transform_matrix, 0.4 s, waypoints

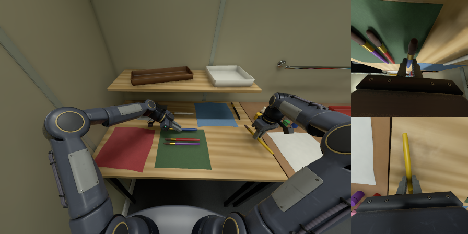R 449 -437 52, 0 0 -100, -25 97 0, 14. L 526 -22 33, 1 -73 -68, 100 -3 4, 14. Base. Head 0 42. Camera 56 -1 550, 74 0 -67, 0 -100 0
right matrix: -0.968 -0.251 -0.002 0.449 -0.251 0.968 -0.005 -0.437 0.003 -0.004 -1.000 0.052; gripper: 0.014
left matrix: 0.045 0.999 0.007 0.526 0.683 -0.026 -0.730 -0.022 -0.729 0.037 -0.683 0.033; gripper: 0.014
base: 0.000 0.000 0.000
head: -0.001 0.735

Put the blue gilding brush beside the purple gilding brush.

right matrix: -0.851 -0.524 -0.002 0.438 -0.524 0.851 -0.005 -0.403 0.004 -0.003 -1.000 0.059; gripper: 0.011
left matrix: 0.018 1.000 -0.016 0.465 0.683 -0.024 -0.730 -0.032 -0.730 0.002 -0.684 0.042; gripper: 0.011
head: -0.001 0.736
